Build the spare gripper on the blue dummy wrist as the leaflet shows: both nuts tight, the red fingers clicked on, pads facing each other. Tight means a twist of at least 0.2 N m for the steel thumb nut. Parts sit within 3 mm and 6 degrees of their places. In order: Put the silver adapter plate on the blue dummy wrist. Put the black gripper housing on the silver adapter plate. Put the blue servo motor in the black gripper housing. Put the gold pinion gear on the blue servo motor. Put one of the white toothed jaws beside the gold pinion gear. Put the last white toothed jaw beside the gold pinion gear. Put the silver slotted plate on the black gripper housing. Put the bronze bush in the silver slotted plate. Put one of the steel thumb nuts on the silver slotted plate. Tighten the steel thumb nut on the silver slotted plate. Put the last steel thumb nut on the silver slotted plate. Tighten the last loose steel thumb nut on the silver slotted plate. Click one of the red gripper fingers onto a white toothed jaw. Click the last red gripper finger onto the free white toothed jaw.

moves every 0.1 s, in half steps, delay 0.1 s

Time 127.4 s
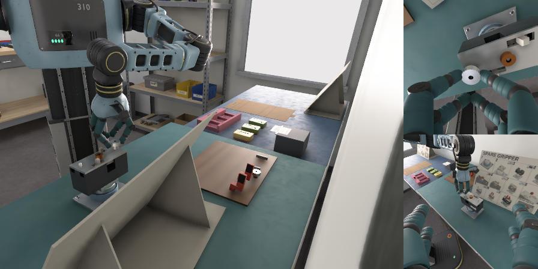C525 R373526377585547522522506403112t519434631i519566631m481566631r481434631e294539422 L445578410492598518416503446019t518518631i519482630m481493627r481507628e496528462

L520498508500636500500e496462478
L520500504502636499500e497458479
L520500499502636499500
L518500496500636500500
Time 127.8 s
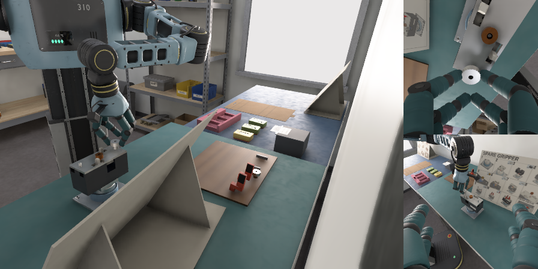C525 R373526377585547522522506403112t519434631i519566631m481566631r481434631e294540422 L448578411508598518403503525019t519518631i519482630m481493627r481507628e495522459

L516500492500636500500
L513500491500636500500
L512500488500636500500
L506500486500636500500
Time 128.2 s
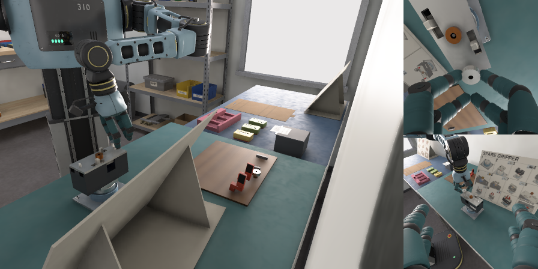C525 R373526377585547522522506403112t519434631i519566631m481566631r481434631e294540422 L451578409519598507452503588019t519518631i519482630m481493627r481507628e496517458

L504500485500634500500
L500500487500620500500
L497500490500598500500
L498500496500562500500
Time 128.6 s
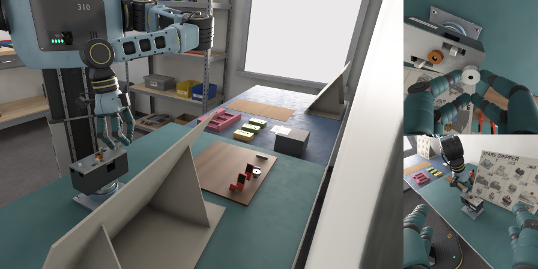C525 R373526377585547522522506403112t519434631i519566631m481566631r481434631e294539422 L451578406518598492526503596019t519518631i519482630m481493627r481507628e498513459

hold
hold
hold
hold
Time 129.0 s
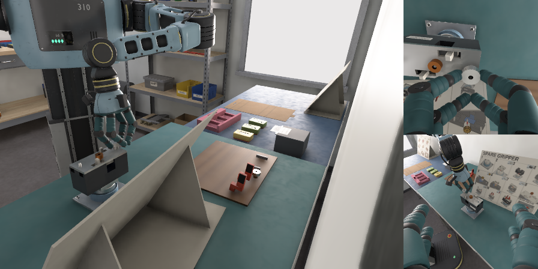C525 R373526377585547522522506403112t519434631i519566631m481566631r481434631e294539422 L451578405516598489544502590019t519518631i519482630m481493627r481507628e499512460

Lt500494498i500510496
L501500502500498500500t500498500i500504499m500501500r500499500
Lt500501500i500499500m500499500r500501500
L500500504500492500500t500503500i500497500m500497500r500503500
L501500506499470498500t500505500i500495500m500495500r500505500
L503500510499442498500
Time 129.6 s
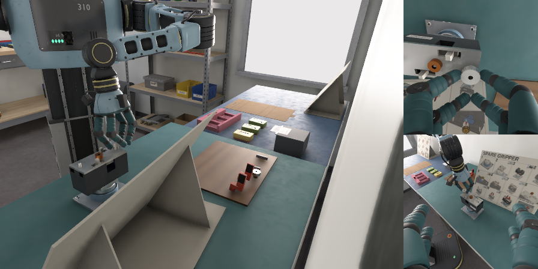C525 R373526377585547522522506403112t519434631i519566631m481566631r481434631e294540422 L451578405517598490541502591024t519520631i519480631m481491628r481509628e499512460

L503498514498408501500t500502500i500498500m500492501r500508501
L503498519498380501500i500501500m500491502r500509502
L497498521500364500500i500501501m500491503r500509503
L495500521500356500500m500493502r500507502
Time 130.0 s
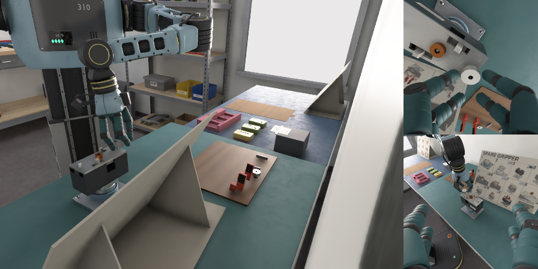C525 R373526377585547522522506403112t519434631i519566631m481566631r481434631e294539422 L452578407520598500486503599029t519523631i519477631m481483629r481517629e498514459

L492500520499354498500
L486500518500354500500i500499500m500497501
L483500515500356500500
L482498509500356500500r500501501e497534508
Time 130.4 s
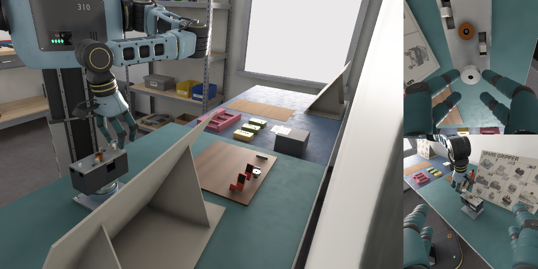C525 R373526377585547522522506403112t519434631i519566631m481566631r481434631e294539422 L450578410512598515415503553029t519523631i519477631m481478631r481522630e495518458

L482500504500356500500
L481500503502354499500
L483500497500354500500
L484498495500354500500
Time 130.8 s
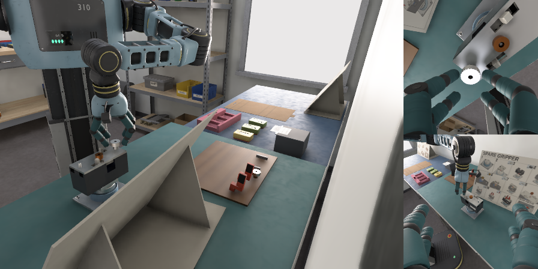C525 R373526377585547522522506403112t519434631i519566631m481566631r481434631e294540422 L446578411496598520405503470030t519523631i519477631m481477631r481523631e496523460

L486500489500356500500
L489498487500356500500
L493500486500354500500
L498500483500354500500
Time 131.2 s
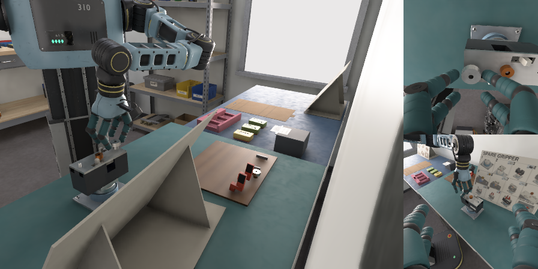C525 R373526377585547522522506403112t519434631i519566631m481566631r481434631e294540422 L443578408483598510462503408030t519523631i519477631m481477631r481523631e498527464

L503500483500354500500
L505498484500356500500
L509498487498356501500
L512498488498356501500
